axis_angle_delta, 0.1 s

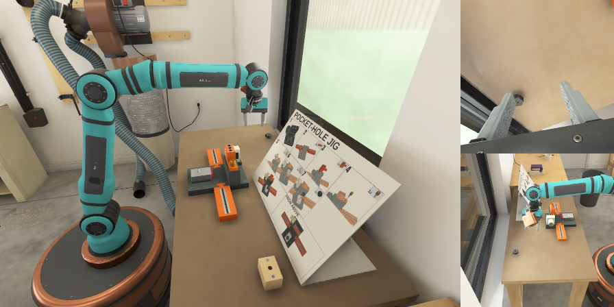R 780 210 130, 3 26 -96, -99 12 0, 64. Camera 684 -712 512, -2 86 -50, 100 0 -4

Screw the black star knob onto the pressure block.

position: 4.4 4.3 -1.5; rotation: -0.20 0.02 0.98 12.7
